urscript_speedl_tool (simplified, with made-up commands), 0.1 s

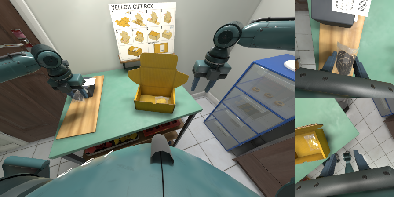R 235 293 332, 0 100 0, 99 0 -13, 50. L -338 350 341, -4 99 11, 99 3 12, 45. Base. Head 6 47. Camera 1216, 0 73 68, 100 0 0

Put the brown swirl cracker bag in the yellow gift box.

right: speedl(in_tool([0.000, 0.000, 0.000, 0.00, 0.00, 0.00]), a=5)
right: rq_move(140)
left: speedl(in_tool([0.006, 0.122, -0.018, -0.02, 0.00, 0.10]), a=5)
left: rq_move(151)
set_base([0.000, 0.000, 0.00])
set_head([0.00, 0.00])
